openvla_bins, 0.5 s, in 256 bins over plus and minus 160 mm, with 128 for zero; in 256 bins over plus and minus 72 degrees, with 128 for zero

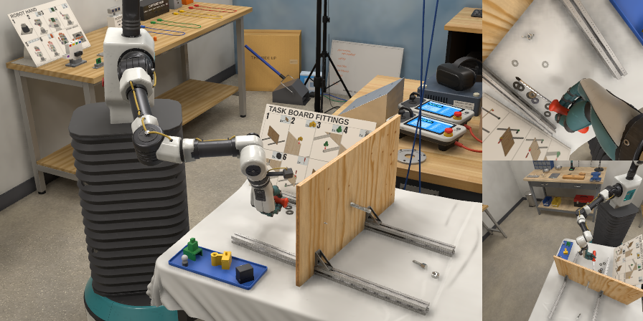R 118 126 2071, 44 9 90, -14 99 -3, 17, tips 13 30 124, 18 62 125, 4 62 125, -13 62 121, -29 58 109. Base. Camera 1853, -3 -90 -44

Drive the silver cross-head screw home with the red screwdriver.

133 123 132 162 141 131 4 128 128 128 128 130 130 128 128 128 128 128 128 128 126 128 128 128 128
